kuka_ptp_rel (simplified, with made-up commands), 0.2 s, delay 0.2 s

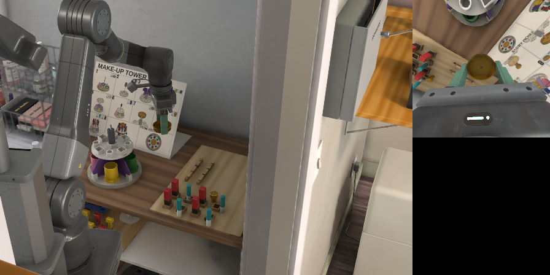R joints 14 38 82 0 60 -124, 544 -185 153, 0 0 -100, 94 35 0, 58. Torso joints 381. Base. Camera -1002 -455 1126, 84 7 -55, 9 -100 1

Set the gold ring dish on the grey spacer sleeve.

PTP_REL {A1 -4.52, A2 -4.40, A3 2.87, A4 0.01, A5 1.55, A6 4.52}
GRIP(52.5)
